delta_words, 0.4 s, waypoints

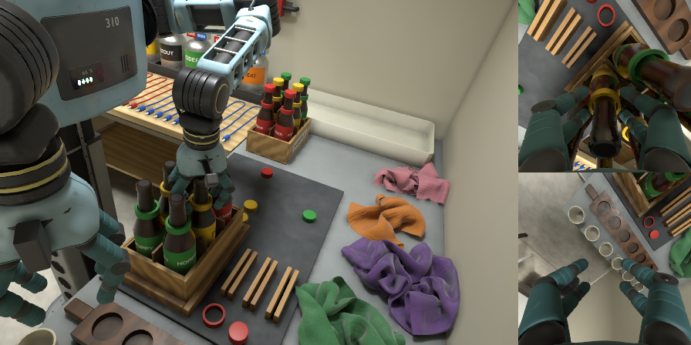R -156 298 189, 0 100 0, 90 0 43, 43, tips 19 -29 131, 19 30 131, -19 30 131, -19 -29 131. L -67 417 468, -1 100 4, -95 1 -32, 40, tips 19 28 130, 19 -28 131, -19 -29 131, -19 29 131. Base. Camera 608, 6 59 81, 99 -11 0

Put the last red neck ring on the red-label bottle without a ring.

R right 6 down 9 away 6 cw 7 close 3t500501500i500498500m500499500r500501500 L up 23 open 1t500500501i500499501m500500500r500501500 B500500500
